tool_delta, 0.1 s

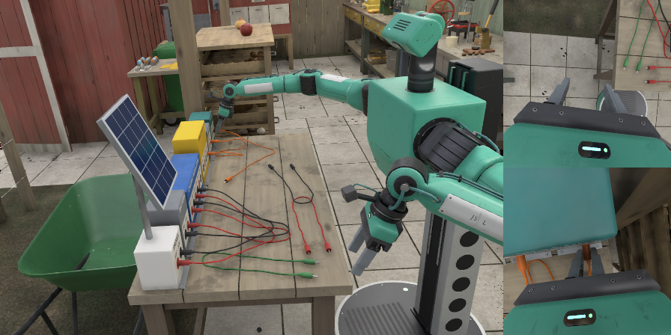R -217 702 1899, -42 91 2, 2 -1 100, 15. L 179 576 717, -42 91 5, 13 0 99, 66. Base. Camera 1610, -3 44 90, 100 8 0

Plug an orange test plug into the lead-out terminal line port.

R498500498500500500515 L499500500 B500500500
